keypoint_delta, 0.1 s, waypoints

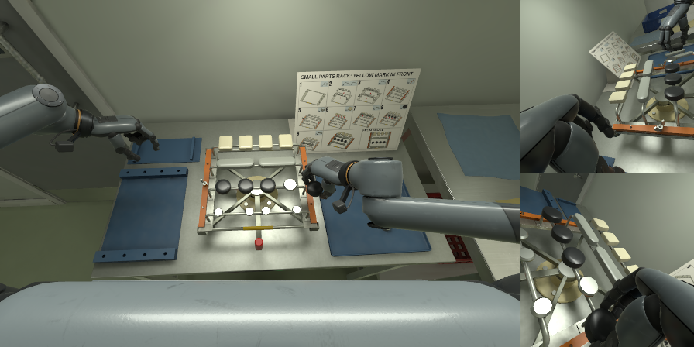R 158 579 292, 0 100 -1, -57 0 82, 40, tips 17 17 124, 26 75 125, 6 73 124, -13 41 58. L -323 522 376, 23 97 -11, -76 11 -64, 24, tips 17 -18 124, 26 -74 125, 6 -44 75, -13 -40 66. Base. Head 0 60. Camera 753, 0 87 50, 100 0 0

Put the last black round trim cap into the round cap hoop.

R449496516493500514507500487t500506499i500498499m500497499r500500500 L499501501501499499501499499t500501500i500500500m500500500r500499500 B500500500 E504500
